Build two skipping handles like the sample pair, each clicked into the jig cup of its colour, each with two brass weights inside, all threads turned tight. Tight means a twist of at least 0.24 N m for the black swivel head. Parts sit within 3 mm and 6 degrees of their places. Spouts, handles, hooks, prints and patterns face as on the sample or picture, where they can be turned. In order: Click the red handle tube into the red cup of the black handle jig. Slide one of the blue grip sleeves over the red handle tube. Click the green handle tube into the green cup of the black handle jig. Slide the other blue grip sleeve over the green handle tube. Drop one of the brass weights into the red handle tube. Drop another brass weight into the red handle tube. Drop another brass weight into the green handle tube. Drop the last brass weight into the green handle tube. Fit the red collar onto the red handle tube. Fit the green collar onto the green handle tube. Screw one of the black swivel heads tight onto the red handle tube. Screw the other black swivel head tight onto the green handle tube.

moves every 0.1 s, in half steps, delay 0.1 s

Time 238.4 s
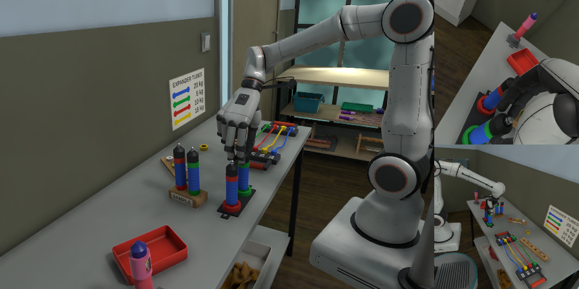C524 R520607471500600500449500414041t521535676i534598678m509597678r486557594l470556585e604509435

R502500501
Rt500502500i500495499m500497500
Rt500504500i500494499m500496500
R502500501i500495500m500496500
Rt500504500i500496500m500496500
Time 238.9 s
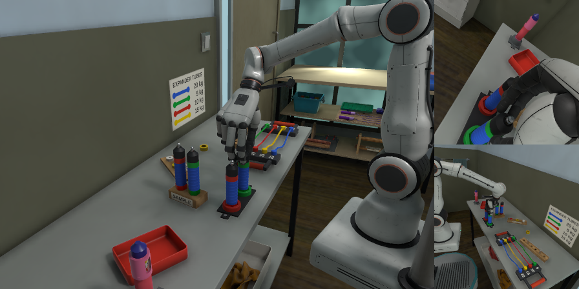C524 R520607471501600500449500414035t522538676i534593678m509594678r486557594l470556585e603509436

Rt500503500i500496500m500496500
Rt500503500i499500500m500496500
Rt500503500i500501500m500495500
Rt500504499i500497499m500498499
R503500499500506500500t501513497i499491498m500494497r500501496l500500497
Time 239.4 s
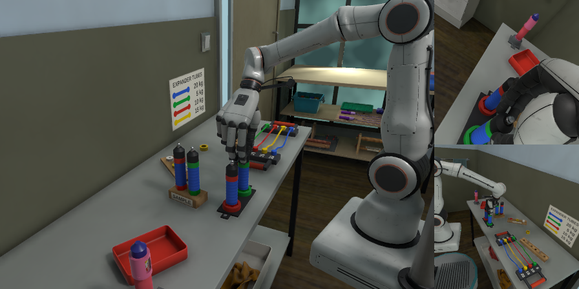C524 R520607471501600500449500414028t522541676i534592678m509590678r486557594l470556585e603509436

R503500499500526500500t501514496r500500496l501500496
R502498501500550500500t501516496i499492498m500493497r500500496l501501496
R504498502501572503500t502518495i499491498m500491497r500500496l501501496
R504498500501584503500t502522494i498489497m499490496r500500496
R504498500501580503500t502524492i498487496m499488495r500501496l500501497
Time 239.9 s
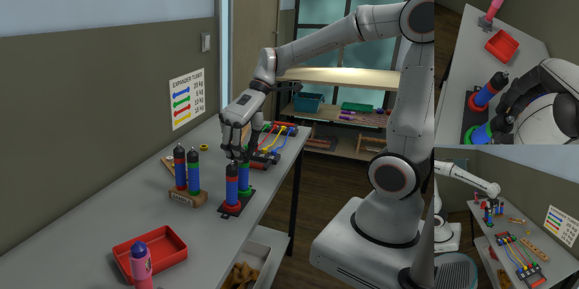C524 R520607471501600499413500450025t521543676i534590678m509590677r486557587l470557579e615509425

R503498499501570503500r500501496l500501497
R502498501504564502500r500501496l500501497
R502496501504558502500r499501496l500501497
R502496501504548502500
R502496501502542501500r499502498l500501498
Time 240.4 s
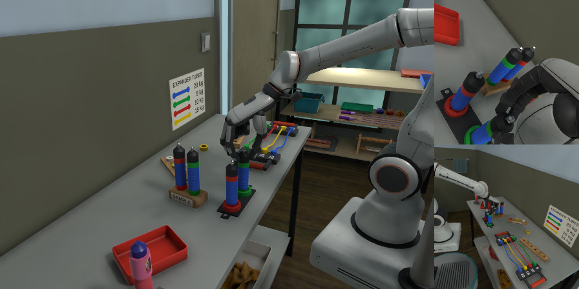C524 R520607471500600499400500506025t522544676i534590678m509590677r486559581l469558574e630511413

R502496501502538501500
R502496501502538501500
R502496501502540501500r500502499
R502496501500540500500
R502496501500538500500
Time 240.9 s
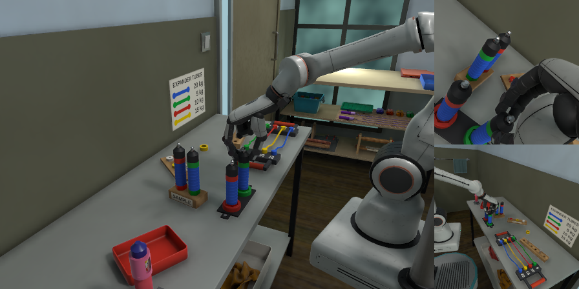C524 R520608471500600499410500543025t522544676i534590678m509589677r486561580l469559573e638514412

R502496501500536500500
R502496501501536498500
R500496500501538498500
R500496500500542500500
R502496501500548500500
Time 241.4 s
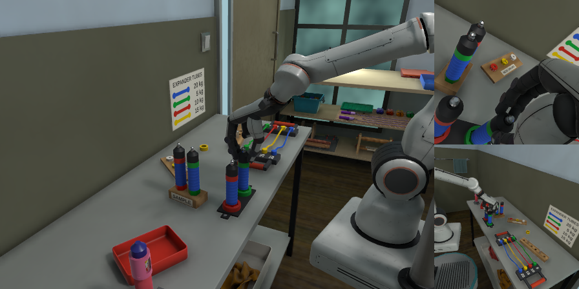C524 R520608470499600499431500572025t522544676i534590678m509589677r486561580l469559573e641514417

R500496500501552498500
R500496500501552498500
R500496500500568500500
R500496500498586499500
R499496502499598497500
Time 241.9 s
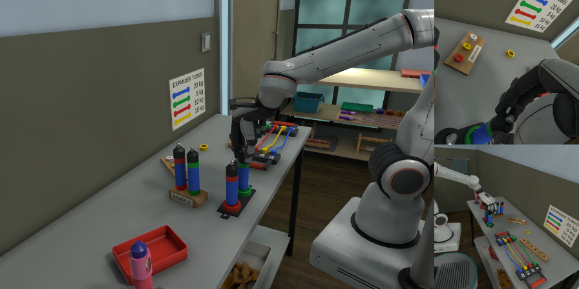C524 R520607470498600500486500599025t522544676i534590678m509589677r486561580l469559573e628510425

R497496501499602497500
R497496501499604497500
R498496504497602497500
R498496504496604498500
R500496504496604498500t504524492i497488496m500489496
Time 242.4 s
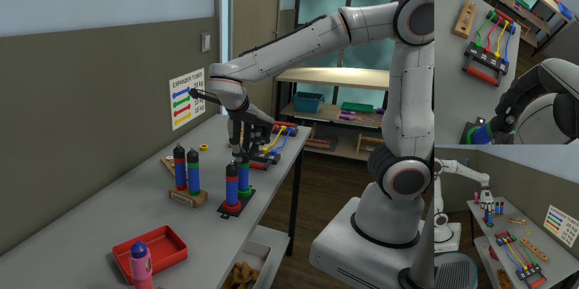C524 R520607470499600501574500568025t521543676i534589678m508589677r486561580l469559573e597510429

R500496504498604499500
R500496504497604501500
R503496503497604501500
R503496503496604500500
R503496503497590503500
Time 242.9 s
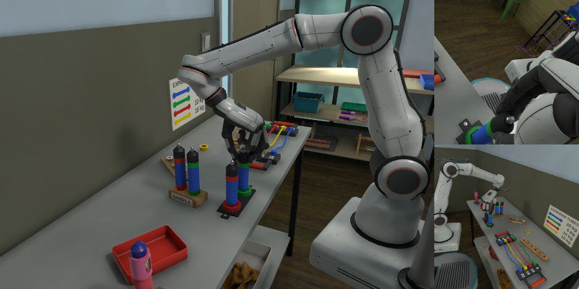C524 R519607471501600502597499476025t518543676i534589678m509590678r486561580l469559573e579516439

R504496502497570503500t508524493
R503496499497544503500t512524493m499486494
hold
Rt515524493m499487495
R502496501499502502500
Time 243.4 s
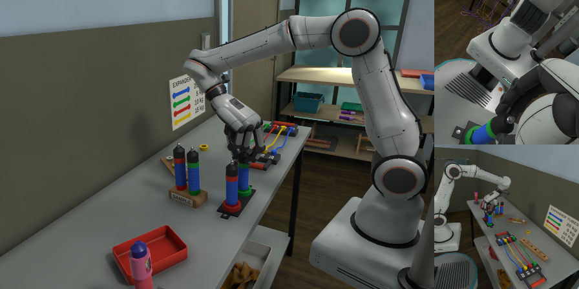C524 R519607471501600500584500445024t515544675i534589677m508590677r486561580l469559573e579516443

Rt514522494i498489497m500489496
Rt506510498i499495499m500495498
R502494501t499500500i499500500m500500499
Rt499499500i500501500m500501500
Rt499498500i500501500m500501500
R503496499t500498500i500502500m500501500
Rt500496499i500503499m500503499
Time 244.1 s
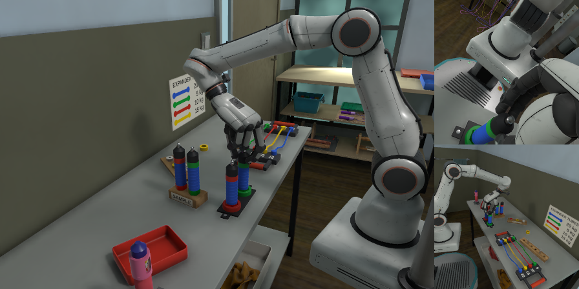C524 R519607471500600500583500444029t514541676i534591678m509593678r486561580l469559573e579516443

Rt503492500i499509499m500508499r500497504l500499502
R502498501t505493501i499507500m500507500r500498504l501497508
Rt505495502r500497509l501498505
Rt504498501
Rt502499500i500501500r500500505l501500502
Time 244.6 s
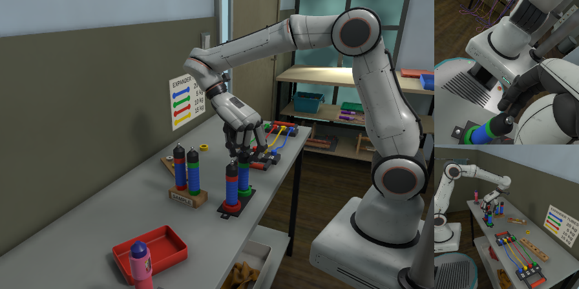C524 R519607471500600500583500444046t520533677i533600678m509600678r486557588l469557579e579516443

R503486499500496500500t501498500i500502500m500502500r500500503l500500502
R503470499500490500500r500500503l500500502
R503462499500480500500r500500503l500500502
R502462501500470500500r500500502l501500502
R505464498500464500500l501500502
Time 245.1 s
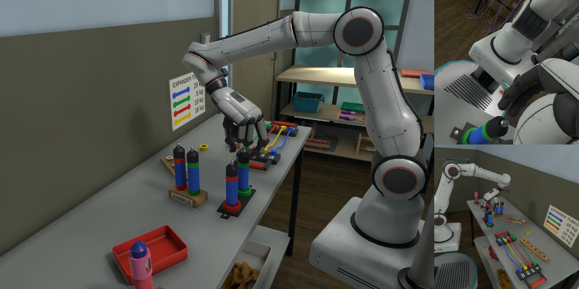C524 R519601471500600500589500454050t521531677i533602678m509602678r486558593l469556582e581515441

R508464497501464498500r500499501l501500502
R516464494501464498500l500499502
R525466489501464498500
R534464482501464498500
R541464481501464498500l501500500
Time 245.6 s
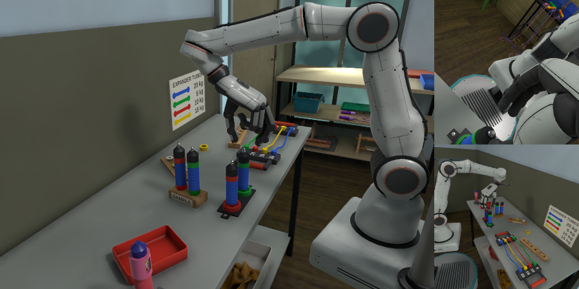C524 R524590468500600500600500490050t521531677i533602678m509602678r486557594l469555584e588512435

R549464478500466500500
R553464475501466498500
R550468476501472498500
R543474482501484498500
R534480487499492497500
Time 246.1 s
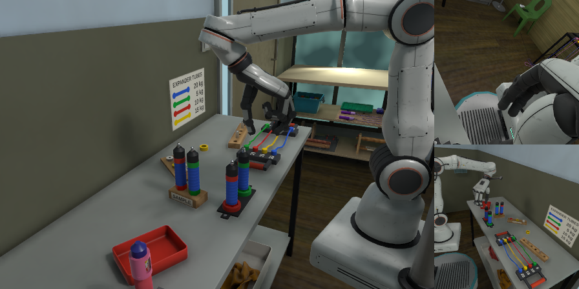C524 R536582463499600501599501517050t521531677i533602678m509602678r486557594l470556584e606509429

R524486491499496497500
R513494495
hold
hold
hold
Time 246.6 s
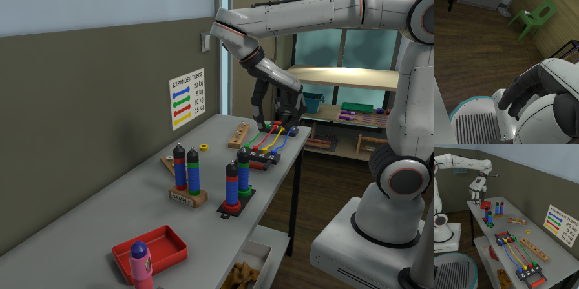C524 R540579461500600500598500519050t521531677i533602678m509602678r486557594l470556584e609509428

hold
hold
hold
hold
hold
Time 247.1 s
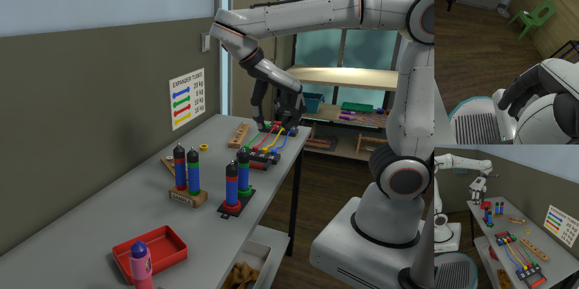C524 R540579461500600500598500519050t521531677i533602678m509602678r486557594l470556584e609509428

hold
hold
hold
hold
hold
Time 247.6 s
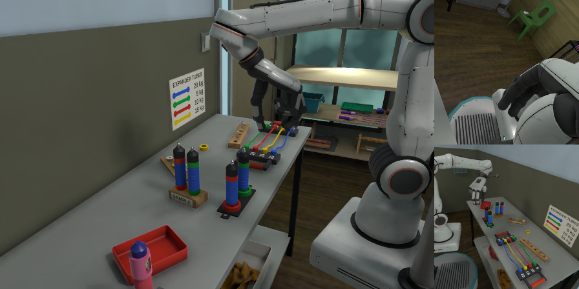C524 R540579461500600500598500519050t521531677i533602678m509602678r486557594l470556584e609509428

done
